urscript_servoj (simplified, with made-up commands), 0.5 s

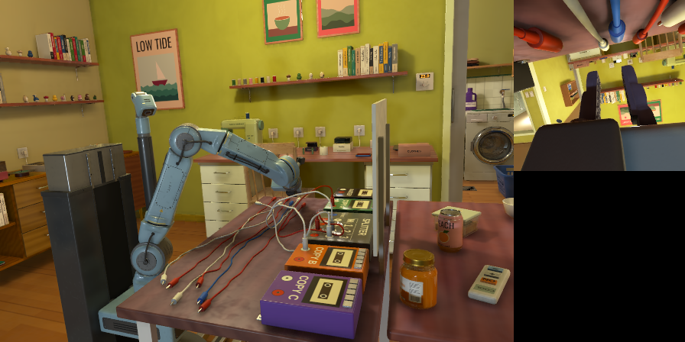R joints -18 17 6 102 46 64 60, 480 337 48, -1 82 -57, -100 0 1, 24. Torso joints 174. Base. Camera 853 -972 392, -37 91 -19, 93 36 -7
servoj([-0.3132, 0.3000, 0.1116, 1.7797, 0.8049, 1.1194, 1.0425])
rq_move(171)
set_torso([0.174])
set_base([0.000, 0.000, 0.0000])

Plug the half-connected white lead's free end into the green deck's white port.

servoj([-0.3501, 0.3396, 0.1258, 1.7815, 0.8578, 1.0467, 1.0421])
rq_move(192)
